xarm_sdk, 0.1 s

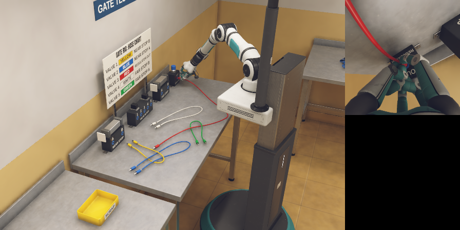R 765 -315 912, 58 17 -80, 76 22 61, 16, tips 0 21 113, 11 -13 145, -15 -16 87, 3 -5 129, -8 -13 144. Base. Camera -716 1764 2131, 51 -69 -52, -80 -60 0
arm.set_servo_cartesian([764.7, -315.2, 912.0, 142.8, -0.1, 106.2])
arm.set_gripper_position(85)
arm.move_thumb(0.0, 20.6, 112.6)
arm.move_index(11.1, -13.0, 145.4)
arm.move_middle(-14.9, -15.7, 86.6)
arm.move_ring(2.7, -4.9, 129.4)
arm.move_little(-8.0, -12.9, 144.5)
base.move(0.0, 0.0, 0.0)

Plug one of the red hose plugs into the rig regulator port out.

arm.set_servo_cartesian([779.0, -311.5, 915.9, 141.6, 0.1, 106.2])
arm.set_gripper_position(158)
arm.move_thumb(0.0, 28.1, 99.9)
arm.move_index(-4.3, -1.0, 135.2)
arm.move_middle(-12.0, -16.8, 92.9)
arm.move_ring(11.1, -14.9, 114.1)
arm.move_little(5.1, -1.0, 135.0)
base.move(0.1, 0.0, 0.0)
